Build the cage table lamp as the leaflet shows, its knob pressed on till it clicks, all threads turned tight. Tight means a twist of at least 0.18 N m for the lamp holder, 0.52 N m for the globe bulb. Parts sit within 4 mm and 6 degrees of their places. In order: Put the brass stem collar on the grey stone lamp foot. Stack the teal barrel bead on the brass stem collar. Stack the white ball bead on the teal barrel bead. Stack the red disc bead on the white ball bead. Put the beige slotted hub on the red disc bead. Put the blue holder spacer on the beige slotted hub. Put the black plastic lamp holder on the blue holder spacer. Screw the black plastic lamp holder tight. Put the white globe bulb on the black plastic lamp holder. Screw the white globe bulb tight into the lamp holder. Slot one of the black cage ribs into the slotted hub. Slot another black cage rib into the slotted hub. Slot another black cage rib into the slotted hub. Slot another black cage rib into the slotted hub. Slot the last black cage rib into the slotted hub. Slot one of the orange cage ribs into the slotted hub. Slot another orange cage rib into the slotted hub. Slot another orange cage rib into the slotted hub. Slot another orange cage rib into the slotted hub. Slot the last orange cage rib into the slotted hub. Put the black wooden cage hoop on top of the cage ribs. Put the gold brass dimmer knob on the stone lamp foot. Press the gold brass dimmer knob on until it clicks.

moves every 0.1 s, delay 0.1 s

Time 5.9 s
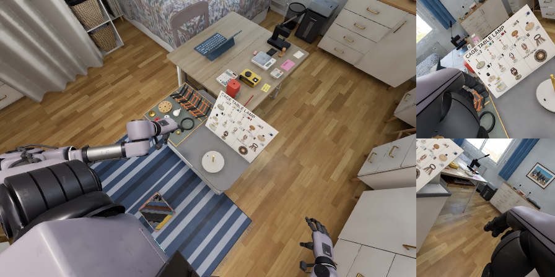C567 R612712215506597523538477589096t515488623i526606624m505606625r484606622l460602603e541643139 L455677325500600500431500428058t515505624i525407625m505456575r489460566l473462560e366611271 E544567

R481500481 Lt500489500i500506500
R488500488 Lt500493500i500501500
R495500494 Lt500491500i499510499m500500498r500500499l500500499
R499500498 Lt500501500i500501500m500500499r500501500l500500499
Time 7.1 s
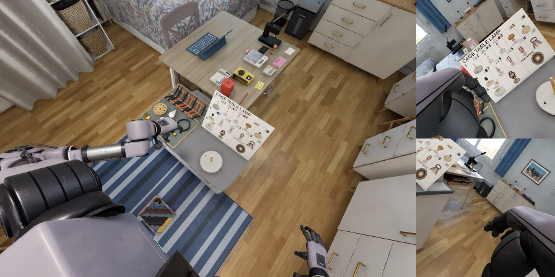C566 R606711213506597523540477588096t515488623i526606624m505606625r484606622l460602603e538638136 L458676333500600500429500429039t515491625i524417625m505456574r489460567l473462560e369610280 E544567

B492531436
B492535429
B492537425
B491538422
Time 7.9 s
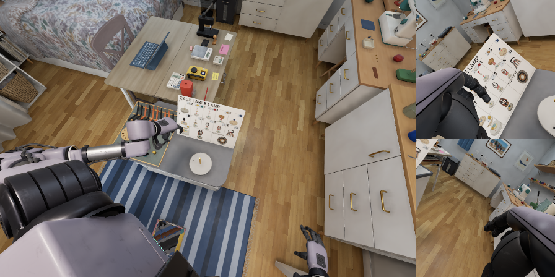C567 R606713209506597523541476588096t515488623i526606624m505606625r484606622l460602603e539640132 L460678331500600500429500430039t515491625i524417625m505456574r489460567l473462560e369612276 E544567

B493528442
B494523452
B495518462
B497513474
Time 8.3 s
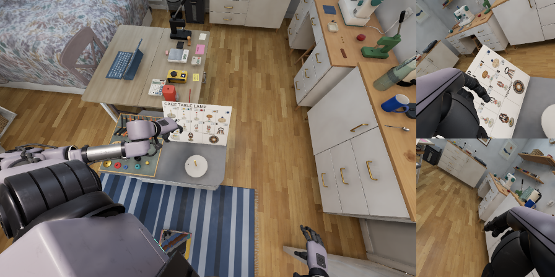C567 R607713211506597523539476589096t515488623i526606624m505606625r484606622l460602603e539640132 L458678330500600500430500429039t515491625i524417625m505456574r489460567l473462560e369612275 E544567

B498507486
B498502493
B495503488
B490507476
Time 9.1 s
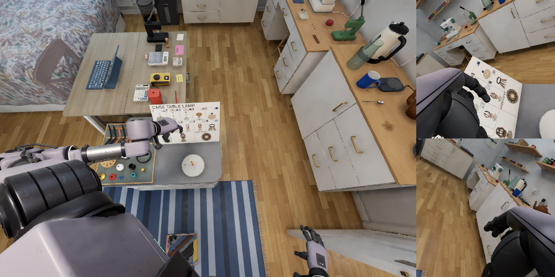C567 R608707208506597523541477588096t515488623i526606624m505606625r484606622l460602603e540634133 L461672329500600500429500430039t515491625i524417625m505456575r489460567l473462560e371606277 E544567

B471522429
B470523426
B469524424
B469523424
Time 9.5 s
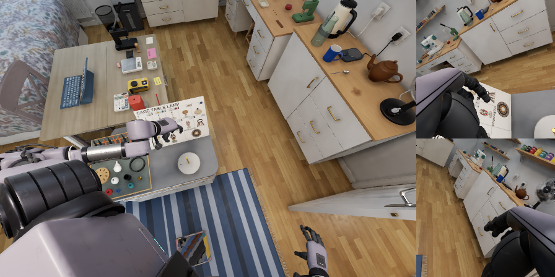C567 R606713208506597523541477588096t515488623i526606624m505606625r484606622l460602603e539640134 L460678331500600500428500430039t515491625i524417625m505456574r489460567l473462560e370612278 E544567

B469523424
B472521430
B474520435
B478517445
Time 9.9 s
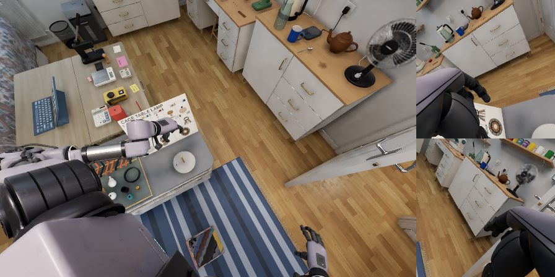C567 R604713209506597523542476588096t515488623i526606624m505606625r484606622l460602603e536640133 L458678331500600500428500430039t515491625i524417625m505456575r489460567l473462560e368612279 E544567

B482513456
B486510466
B491506478
B496503490
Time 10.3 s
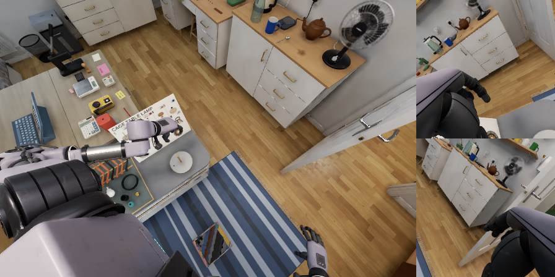C567 R604711209506597523540476589096t515488623i526606624m505606625r484606622l460602603e536638131 L456676329500600500430500429039t515491625i524417625m505456575r489460567l473462560e367610276 E544567

hold
hold
hold
hold
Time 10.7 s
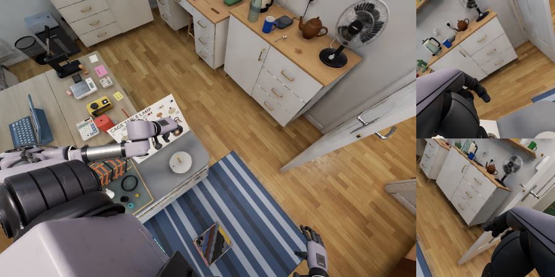C567 R608709207506597523539477589096t515488623i526606624m505606625r484606622l460602603e539636128 L458674325500600500431500428039t515491625i524417625m505456575r489460567l473462560e369608272 E544567

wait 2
R500505500e500505500 L500505500e500505500
R500512500e500512500 L500512500e500512500
R500518500e500518500 L500518500e500518500
R500519500e500519499 L500518500e500519501
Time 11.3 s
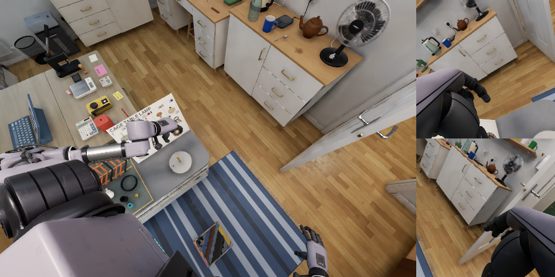C567 R608711207506597523539477589096t515488623i526606624m505606625r484606622l460602603e539637128 L458675325500600500431500428039t515491625i524417625m505456575r489460567l473462560e369609271 E544567

R500515500e500516499 L500515500e500515501
R500507500e500508499 L500507500e500507501
Le499501501
L500500500
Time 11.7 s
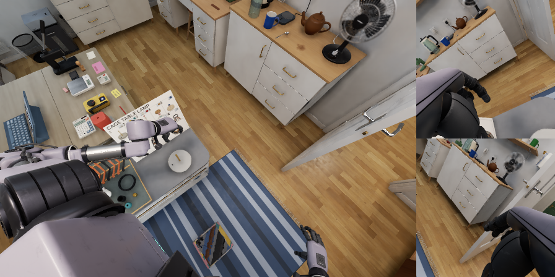C567 R611711214506597523538477590096t515488623i526606624m505606625r484606622l460602603e543638134 L460676330500600500431500427039t515491625i524417625m505456575r489460567l473462560e372610276 E544567

hold
hold
L494504492499505504500
L487509482498510508500
L480513474496514511500
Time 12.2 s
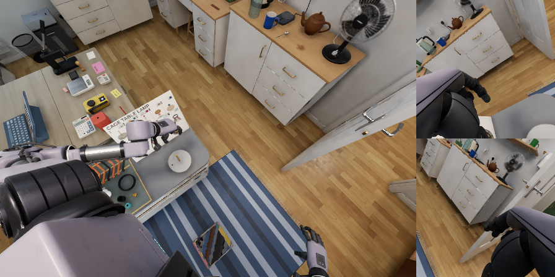C567 R611711214506597523538477590096t515488623i526606624m505606625r484606622l460602603e543638134 L458677327496600499428496431039t515491625i524417625m505456575r489460567l473462560e371609276 E544567

L475516467495517513500
L472517464494520514500
L471518462492521513500
L471518462491521512500
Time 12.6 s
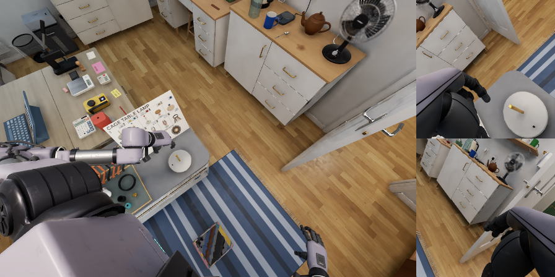C567 R611711214506597523538477590096t515488623i526606624m505606625r484606622l460602603e543638134 L447684313476597495415477453039t515491625i524417625m505456575r489460567l473462560e367602276 E544567

L470518462490520511500
L469518461488520510500
L468518462487520509500
L467517463487519508500
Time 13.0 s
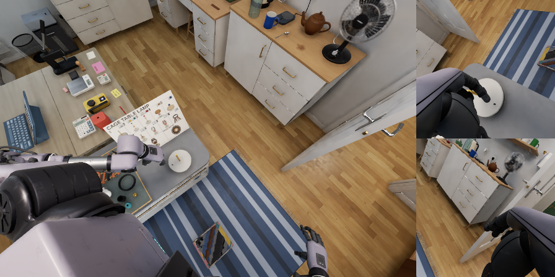C567 R611711214506597523538477590096t515488623i526606624m505606625r484606622l460602603e543638134 L433691296459591491410459485039t515491625i524417625m505456575r489460567l473462560e365599271 E544567

L467517462486518507500
L466517462485519506500
L466517462485518505500
L466516462485518504500
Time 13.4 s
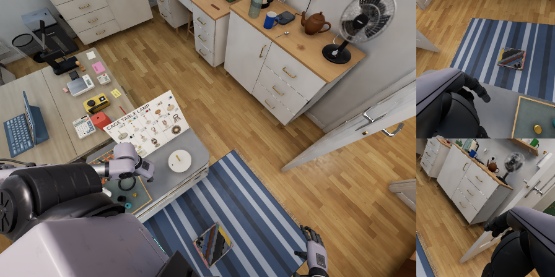C567 R611711214506597523538477590096t515488623i526606624m505606625r484606622l460602603e543638134 L418698280448584487415451519039t515491625i524417625m505456575r489460567l473462560e364601262 E544567

L466516463485517503500
L465516463484517502500
L465516463485517502500
L465515463485517501500
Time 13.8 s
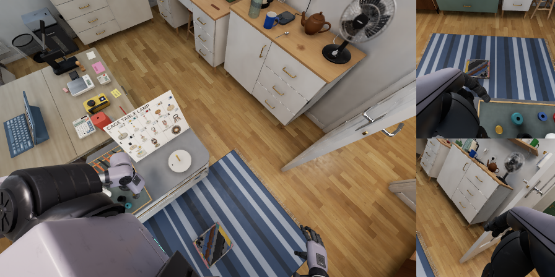C567 R611711214506597523538477590096t515488623i526606624m505606625r484606622l460602603e543638134 L403705263441579483426456551039t515491625i524417625m505456575r489460567l473462560e366605251 E544567

L465515463486516499500
L463516464486517498500
L463516464487517498500
L464516464488517497500
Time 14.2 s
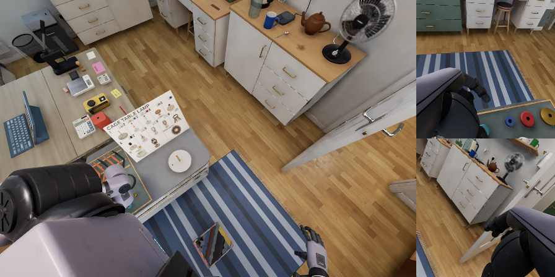C567 R611712214506597523538477590096t515488623i526606624m505606625r484606622l460602603e543638134 L388712247438577482441470575039t515491625i524417625m505456575r489460567l473462560e369609238 E544567

L463517464488517495500
L464517466489517493500
L463519466491518492500
L462520466494519490500
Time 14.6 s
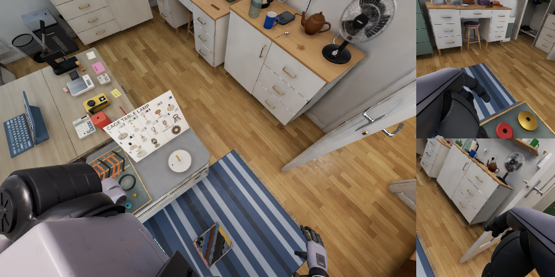C567 R611711214506597523538477590096t515488623i526606624m505606625r484606622l460602603e543638134 L372719232441579484461489591039t515491625i524417625m505456575r489460567l473462560e374612228 E544567

L462522467496519486500
L463523471499518483500
L468522477502516483500
L476521484502511487500
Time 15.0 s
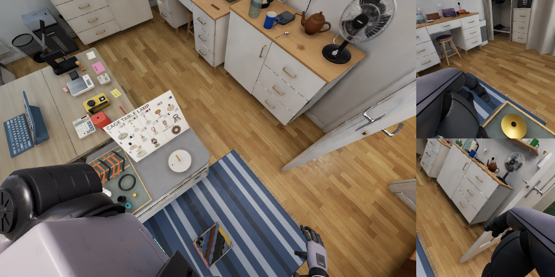C567 R611711214506597523538477590096t515488623i526606624m505606625r484606622l460602603e543638134 L357729219456590495485499599039t515491625i524417625m505456575r489460567l473462560e378612221 E544567

L485519491502507492500
L494511498
L498503500
hold
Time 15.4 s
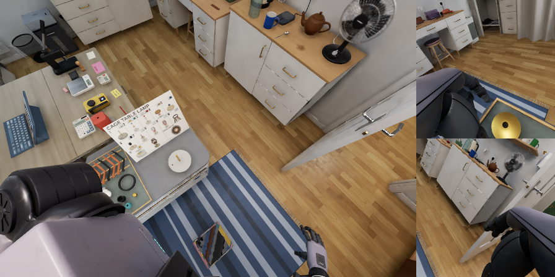C567 R611711214506597523538477590096t515488623i526606624m505606625r484606622l460602603e543638134 L351736216466594501494497600039t515491625i524417625m505456575r489460567l473462560e380614220 E544567

hold
L496507503
L492515504
L492518504500500499500
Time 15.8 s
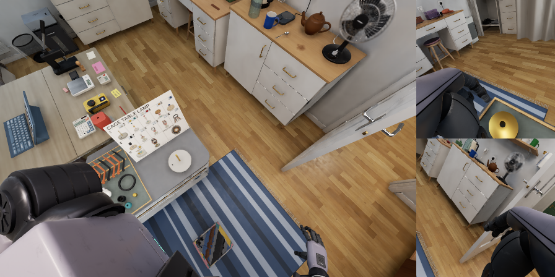C567 R611711214506597523538477590096t515488623i526606624m505606625r484606622l460602603e543638134 L350738216465594501494497600039t515491625i524417625m505456575r489460567l473462560e380616221 E544567

L493517502
L494514501
L496511501i500502500
Lt500497500i500505500
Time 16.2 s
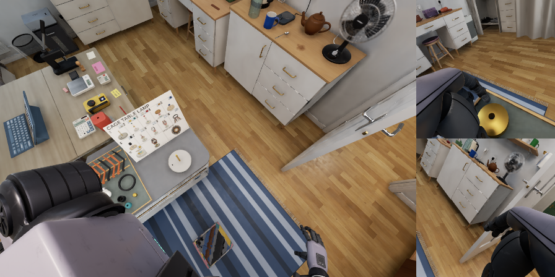C567 R611711214506597523538477590096t515488623i526606624m505606625r484606622l460602603e543638134 L347745217466594501494497600039t515491625i524417625m505456575r489460567l473462560e385623226 E544567

Lt500493500i499509500
Lt500490500i500501500
Lt500499500i500501500m500500499r500500499l500500499
Lt500497499i500504499m500500498r500500498l500500498
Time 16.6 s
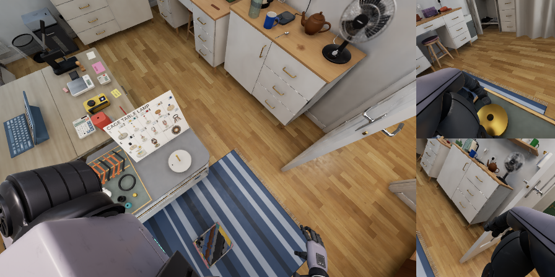C567 R611712214506597523538477590096t515488623i526606624m505606625r484606622l460602603e543638134 L347746218466594501494497600032t516486625i523422626m505456575r489460567l473462560e386625226 E544567

Lt500492499i499511499m500500497r500500497l500500497
Lt500489499i499512498m500500497r500500497
Lt500485498i499514498m500500497r500500497l500500498
Lt501485498i499514498m500500497r500500497l500500498
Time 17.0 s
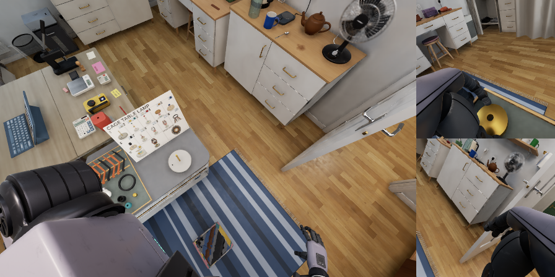C567 R611711214506597523538477590096t515488623i526606624m505606625r484606622l460602603e543638134 L347746217466594501494497600030t515485624i523425625m505456571r489460563l473462557e386625227 E544567

L500501500t501485498i499515498m500500497r500500497l500500498
Lm500500497r500500497l500500498
Lm500500497r500499497l500500498
hold
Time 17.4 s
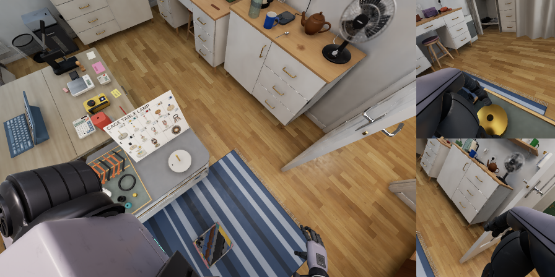C567 R611712214506597523538477590096t515488623i526606624m505606625r484606622l460602603e543638134 L347746217466594500494497600029t515485624i523425626m505456567r489460560l473462555e386625227 E544567

Lt502485498i499514497m500500497r500499498l500499498
L501499500
L502490501500499501500
L505479504500496502500m500499498r500499499l500499499
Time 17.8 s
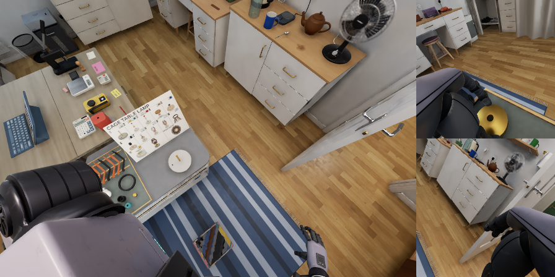C567 R611711214506597523538477590096t515488623i526606624m505606625r484606622l460602603e543638134 L347745217466594500494497600029t515485624i523426626m505456564r488459557l473462553e386625226 E544567

L513471513500489505500t501485498i499514497l500499499
L523467521500482509500
L532470529500479511500
L537474532500477511500t502488498i499513497r500499499l500499499
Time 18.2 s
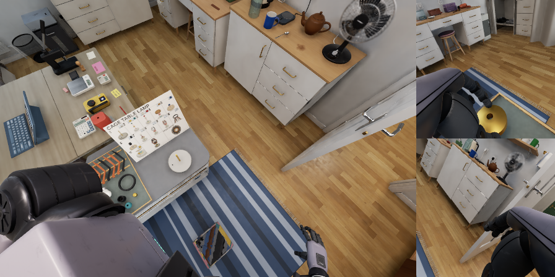C567 R611711214506597523538477590096t515488623i526606624m505606625r484606622l460602603e543638134 L354732223458590493476496597025t514481624i523428626m505455563r488458556l472461552e377614226 E544567

L539477534501477510500t502492499i499510498
L539479535502478509500t502494499i499508498
L539482534503479508500t501496500i499506499m500500502r500500501l500500501
L540483535504480507500t501497500i500505499m500501503r500501503l500501502
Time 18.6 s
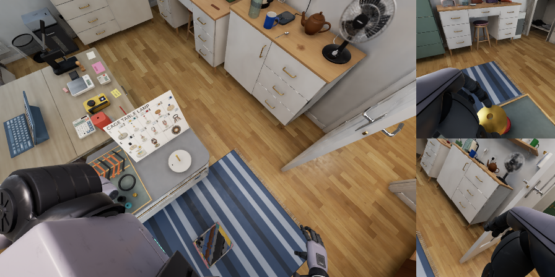C567 R611711214506597523538477590096t515488623i526606624m505606625r484606622l460602603e543638134 L370722238449584480447488584025t515482624i523428626m505455563r488457556l472460551e370609235 E544567

L541484535505480506500m500501504r500502504l500501503
L540484535506480505500t501497499i500504499m500501504l500501503
L539485535507480504500i500503499r500501503l500501503
L539485535507480503500i500504499m500500503
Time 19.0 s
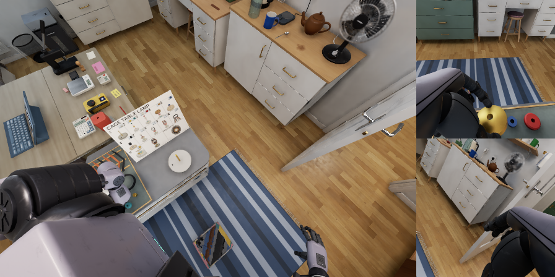C567 R611711214506597523538477590096t515488623i526606624m505606625r484606622l460602603e543638134 L387715252449581472427476564026t515482624i523428626m505456567r488459559l473461554e367606248 E544567

L541485536508479502500t500492499i499508499m500500501
L540487535508480502500t500489498i499509498m500500499r500500499l500500499
L539487535509480501500t499501501i500495501m500500505r500501505l500501504
L532489529507483500500t500504501
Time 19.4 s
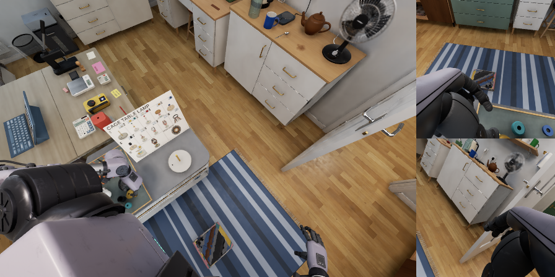C567 R611712214506597523538477590096t515488623i526606624m505606625r484606622l460602603e543638134 L405709267454583467413467536012t515473623i522437624m505456568r489459561l473461555e364601261 E544567

L515494515
hold
L500501499t500501500
L500501500501500500500
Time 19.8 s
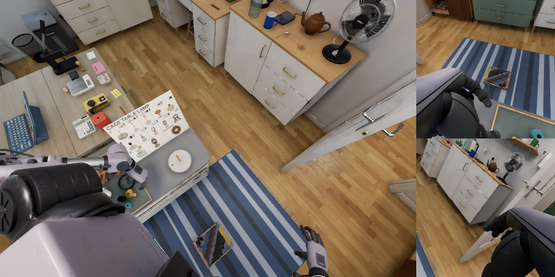C567 R611711214506597523538477590096t515488623i526606624m505606625r484606622l460602603e543638134 L411707273458584466410465525022t515479624i523427626m505456574r489460566l473462559e364599268 E544567

hold
hold
hold
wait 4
L491507500498497497500t500502500i500498500
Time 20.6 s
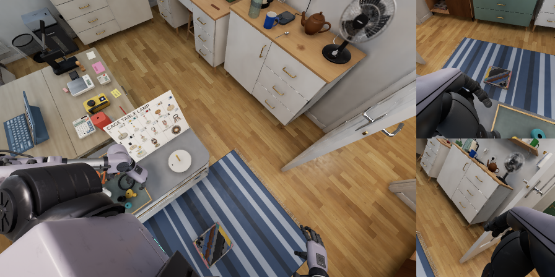C567 R611711214506597523538477590096t515488623i526606624m505606625r484606622l460602603e543638134 L411707273458584466410465525023t515479624i523427626m505456574r489460566l473462559e364599268 E544567

L481516501496494494500t500506500i500495500
L471523502495490492500t500509500i501492500
L466527502497487489500t500509500i501491500
L461530501501484487500
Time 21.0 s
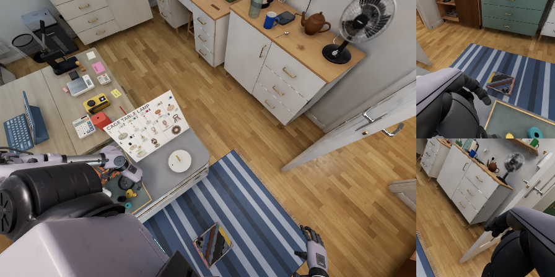C567 R611711214506597523538477590096t515488623i526606624m505606625r484606622l460602603e543638134 L402715273471586457404475516032t515486624i523421626m505456574r489460566l473462559e364599270 E544567

L460531499504481488500
L464532497508479489500
L471530495510480490500t500501500
L482526494508486494500
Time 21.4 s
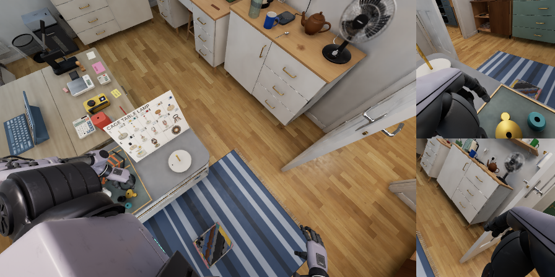C567 R611711214506597523538477590096t515488623i526606624m505606625r484606622l460602603e543638134 L387728272498592460401492487039t515490624i524417626m505456574r489460566l473462559e367606266 E544567

L492522494505492498500
L498513496
L500504498500500500500
L499500500
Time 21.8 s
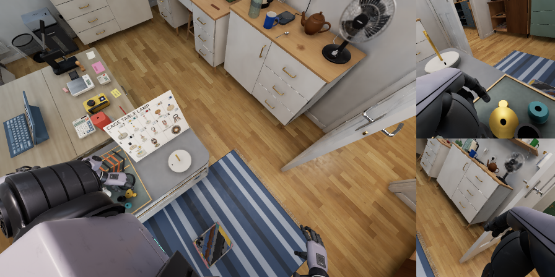C567 R611711214506597523538477590096t515488623i526606624m505606625r484606622l460602603e543638134 L384736270506594466403498476040t515491624i524417626m505456574r489460566l473462559e373616262 E544567

hold
hold
L502498500500508499500
L503496500500516498500
